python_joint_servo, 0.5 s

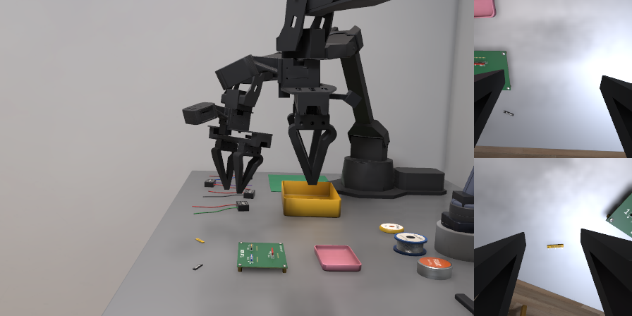R joints 50 31 70 -1 70 14, 403 -63 94, 12 11 -99, -59 80 2, 38. L joints 46 -1 100 3 80 42, 299 205 177, -3 -5 -100, 6 100 -5, 66. Camera 374 819 289, 2 -99 -16, -100 -3 2
right.servo_j([0.880, 0.541, 1.228, -0.025, 1.214, 0.252])
right.gripper.move(0.038)
left.servo_j([0.807, -0.011, 1.744, 0.056, 1.389, 0.734])
left.gripper.move(0.066)

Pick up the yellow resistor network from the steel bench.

right.servo_j([0.852, 0.982, 0.589, 0.004, 1.539, 0.235])
